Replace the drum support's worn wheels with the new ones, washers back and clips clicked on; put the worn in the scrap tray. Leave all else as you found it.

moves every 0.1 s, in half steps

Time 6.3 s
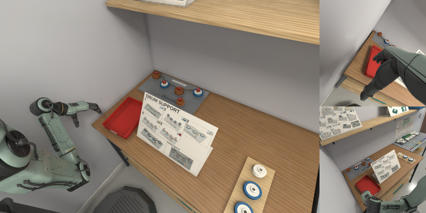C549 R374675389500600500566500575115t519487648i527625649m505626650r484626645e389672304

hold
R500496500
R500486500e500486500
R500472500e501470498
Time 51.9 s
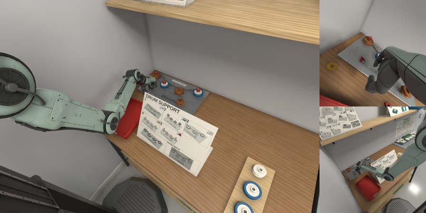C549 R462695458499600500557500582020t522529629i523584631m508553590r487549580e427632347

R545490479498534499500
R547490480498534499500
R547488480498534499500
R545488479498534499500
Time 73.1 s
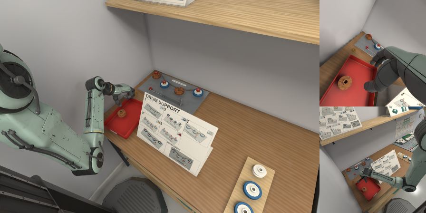C549 R429673417500600501565500576068t519512649i531599650m508599650r487548580e416641308

R573428487498508499500
R575430484498508499500
R577430479500508497500
R576434474500508497500
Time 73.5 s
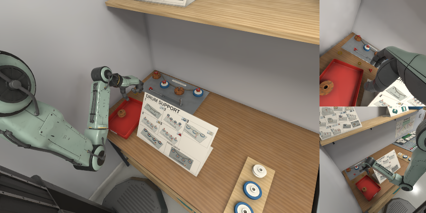C549 R445657413500600501569499572068t519512649i531599650m508599650r487548580e417641312

R577438469500508497500
R578440465500510497500
R581444459498510499500
R579450455498510499500
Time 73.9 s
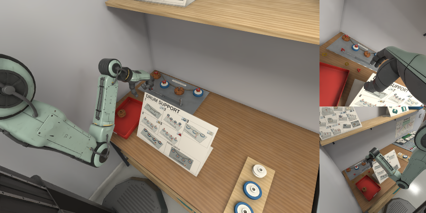C549 R465642404501600502575498567068t519512649i531599650m508599650r487548580e420641317

R579456449500512497500
R580460445500512497500
R580464442498512499500
R578470438498512499500
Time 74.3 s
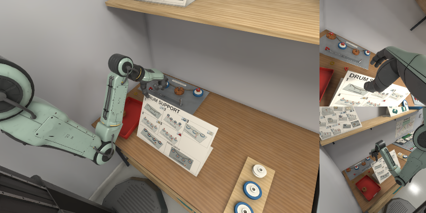C549 R482634391501600502580498560068t519512649i531599650m508599650r487548580e426640320

R578474438500512497500
R578478435500512497500
R578484432498514499500
R578488430498514499500
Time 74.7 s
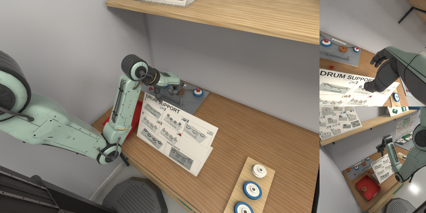C549 R500629376502600502586497552068t519512649i531599650m508599650r487548580e432639320

R578494430498514499500
R576498431498514499500
R578502432498514499500
R578508432498514499500
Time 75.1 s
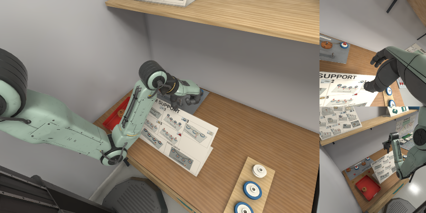C549 R517629361502600502590497543068t519512649i531599650m508599650r487548580e439638318

R578512432498514499500
R578518432498516499500
R578524432498516499500
R577528437498516499500
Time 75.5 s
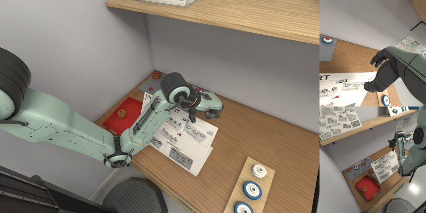C549 R532633347502600501594498534068t519512649i531599650m508599650r487548580e446636314

R578534441498516499500
R578540444498516499500
R577544448498516499500
R576550450498516499500
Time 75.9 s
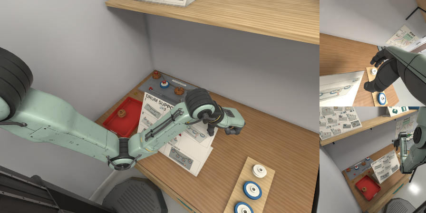C549 R550642334501600500597499522068t519512649i531599650m508599650r487548580e452635311

R575552454500516497500
R574558458500516497500
R575562462498516499500
R574564467498516499500
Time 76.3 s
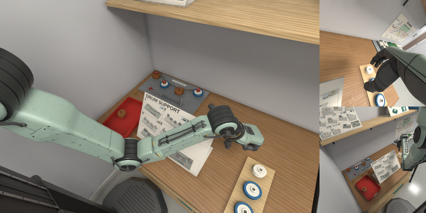C549 R568656323500600500600500509068t519512649i531599650m508600650r487548580e459632309

R573566471500516497500
R572570473500516497500
R571574474498516499500
R567572479498514499500
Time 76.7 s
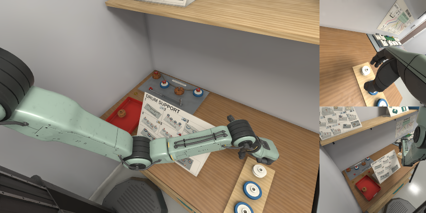C549 R584671317499600500600501497068t519512649i531599650m508600650r487548580e468627308

R560566483500512497500
R553564488500512497500
R543560490500510497500
R535554493498508496500
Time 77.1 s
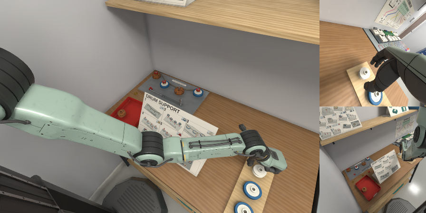C549 R595685313498600500599502489068t519512649i531599650m508600650r487548580e479619308

R531550495498508496500
R520544499
R509536502
R502522504
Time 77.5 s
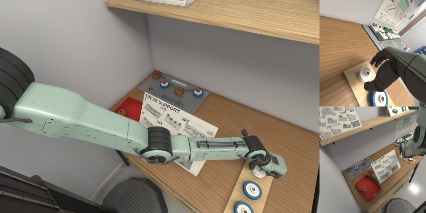C549 R599694312499600500599501486068t519512649i531599650m508600650r487548580e486614308

hold
hold
hold
hold
hold
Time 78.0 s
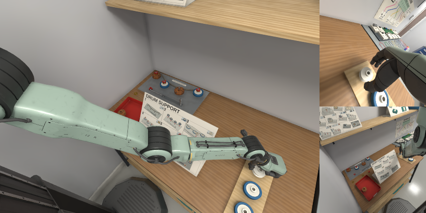C549 R599694312500600500599500486068t519512649i531599650m508600650r487548580e486614308

R503510505
R506522508
R506528505
R504532501
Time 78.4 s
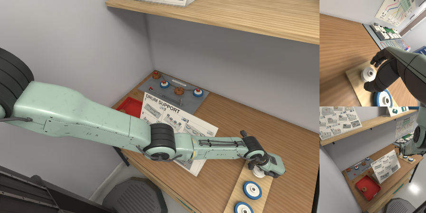C549 R600698314500600500599500486068t519512649i531599650m508600650r487548580e489610309

R503532500
R500526500
R497514500
hold
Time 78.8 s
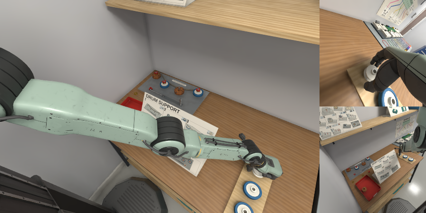C549 R600704314500600500599500486068t519512649i531599650m508600650r487548580e495603309

hold
hold
Rt500502500i499498500m500498500
Rt500505500i499495500m500495500
Rt500505500i500495500m500495500
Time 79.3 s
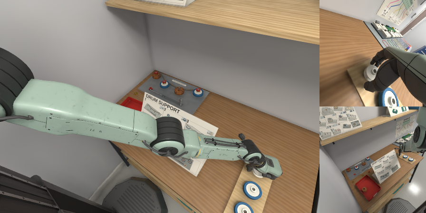C549 R600704314500600500599500486066t519513649i531598650m508598650r487548580e495604309

Rt500504500i500495500m500495500
Rt500504500i500495500m500495500
Rt500504500i500495500m500495500
Rt500504500i500495500m500495500
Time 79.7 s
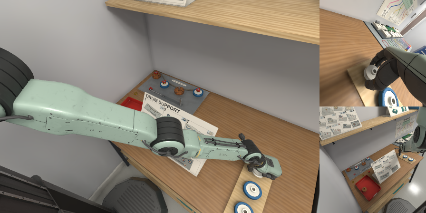C549 R600704314500600500599500486052t520520649i531591650m508591650r487548580e495604309

Rt500504500i500495500m500499500
Rt500501500i500499500m500499500
Rt500506499i500497499m500497499r500500499
Rt501512498i499494499m500494498r500500496
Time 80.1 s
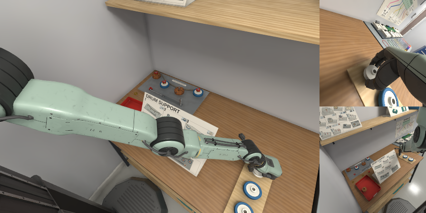C549 R600704314500600500599500486049t519522649i531589650m508590650r487548579e495603309

Rt501515498i499492499m500492498
R500496500t501514498r500500496
R500486500t501515497i499491498m500491498r500500497
R500476500r500500497
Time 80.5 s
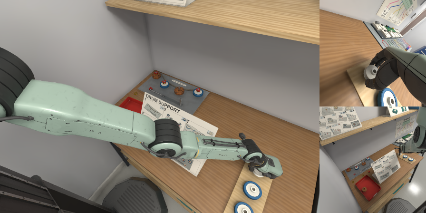C549 R600702314500600500599500486047t520522649i531588650m508589650r487548574e493606309

R500466500r500501497
R500462500r500501497
R499460502
R499460502r500501497
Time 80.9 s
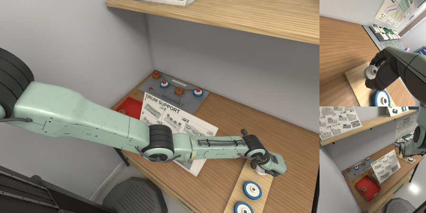C549 R600694314500600500599500486047t519522648i531587650m508588650r487549570e487612309

R491460516502502501500
R483460535
R468466557499504502500t501516498r500502499
R458474575499506502500
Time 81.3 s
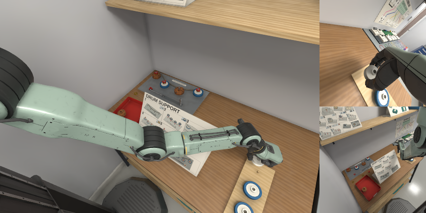C549 R595686323500600500599500484047t519522649i531587650m508588650r487551568e481618312

R452480585500506500500
R449486588500506500500
R448490587
R448490587500504503500
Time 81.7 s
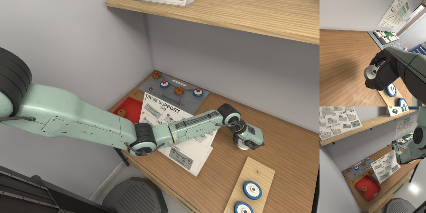C549 R584682342500600500598500480047t519522649i531587650m508588650r487552568e471624319

R446492586500506503500
R446492586500506500500
R443494586500506500500
R442494585502506501500
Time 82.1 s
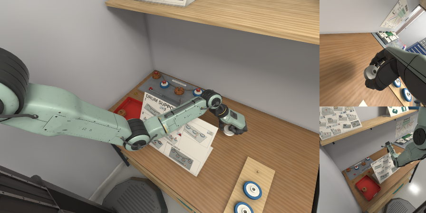C549 R571681361501600500597499475047t519522649i531587650m508588650r487552568e464627326

R442496582500504503500
R443496580499504502500
R442494582500506500500
R439496582502506501500
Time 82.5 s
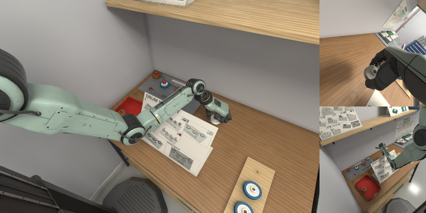C549 R558680379501600500596499471047t519522649i531587650m508588650r487552568e458628333

R439496582500504503500
R439496579499504502500
R439496579500504500500
R440498578502506501500
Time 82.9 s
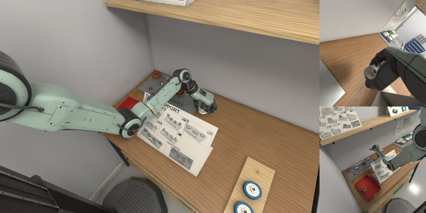C549 R544679397501600500594499467047t519522649i531587650m508588650r487552568e453627341

R439500579500506503500
R439500579499504502500
R439500579500504500500
R437500578502506501500
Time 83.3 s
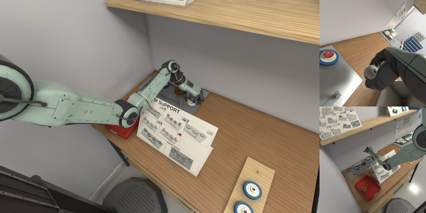C549 R531679414501600500593499463047t519522649i531587650m508588650r487552568e450624351

R439502579502504501500
R438508576502504501500
R448518566499504502500t502517497
R461526551499504502500
